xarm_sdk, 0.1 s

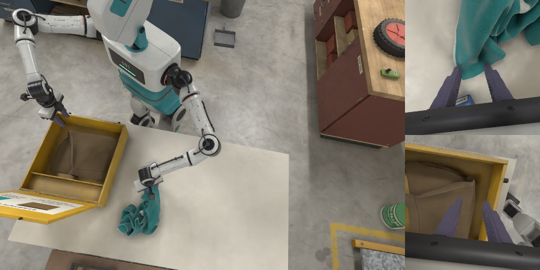R 469 -158 187, 0 0 -100, -88 -47 0, 42. L 438 364 23, 0 0 -100, 89 -45 0, 46. Base. Camera 586 634 1330, -39 -17 -90, -60 79 11
right.set_servo_cartesian([469.3, -158.4, 187.1, -179.9, 0.1, -61.8])
right.set_gripper_position(280)
left.set_servo_cartesian([438.3, 364.0, 22.6, 179.9, 0.0, 63.4])
left.set_gripper_position(309)
base.move(0.0, 0.0, 0.0)

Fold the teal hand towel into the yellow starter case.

left.set_servo_cartesian([438.4, 364.6, 19.6, 179.9, 0.0, 63.4])
